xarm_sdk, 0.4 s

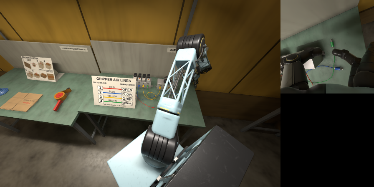R 372 -788 941, 42 -12 -90, -85 -40 -35, 29, tips 0 -27 158, 30 125 157, 0 25 160, -30 124 157. Base. Camera 1 155 1709, 52 -41 -75, -62 -78 0
arm.set_servo_cartesian([372.0, -788.1, 941.5, -159.0, -15.5, -70.7])
arm.set_gripper_position(161)
arm.move_thumb(0.0, -27.2, 158.0)
arm.move_index(30.3, 124.9, 156.8)
arm.move_middle(0.0, 24.9, 160.1)
arm.move_ring(-30.3, 124.4, 157.0)
base.move(0.0, 0.0, 0.0)

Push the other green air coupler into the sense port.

arm.set_servo_cartesian([370.8, -788.2, 924.0, -170.7, -23.3, -44.7])
arm.set_gripper_position(159)
arm.move_thumb(0.0, -27.8, 158.3)
arm.move_index(30.3, 124.9, 157.0)
arm.move_middle(0.0, 25.0, 160.4)
arm.move_ring(-30.3, 125.1, 157.3)
